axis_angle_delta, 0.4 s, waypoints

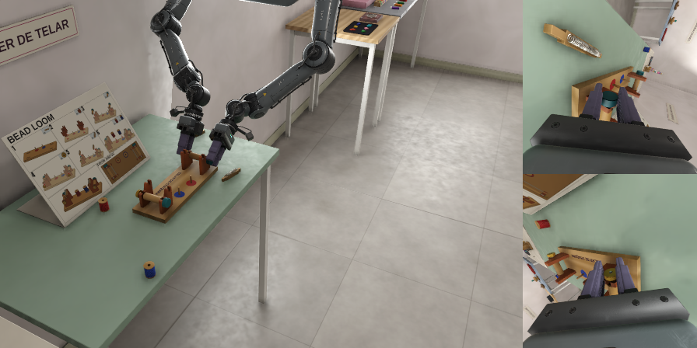R 601 -52 59, 60 2 -80, -80 -2 -60, 24. L 599 66 58, 87 2 -50, 50 1 87, 29. Base. Camera 1778 798 952, -75 -35 -57, -43 90 1

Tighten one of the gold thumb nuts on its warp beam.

right position: 0.0 0.0 0.1; rotation: -0.05 1.00 -0.01 20.6; gripper: 1.8
left position: 0.0 0.0 0.0; rotation: 0.50 0.37 -0.78 0.1; gripper: 1.9
base: 0.0 0.0 0.0
